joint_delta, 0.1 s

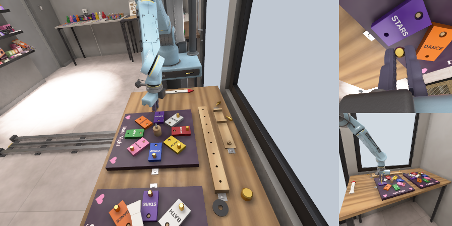R joints 9 45 7 97 -28 47 -72, 596 -61 59, -3 -8 -100, 92 -38 0, 12. Torso joints 512. Base. Camera 1169 35 471, -78 -6 -62, 1 99 -10

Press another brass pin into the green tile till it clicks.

R627530554443715464335494
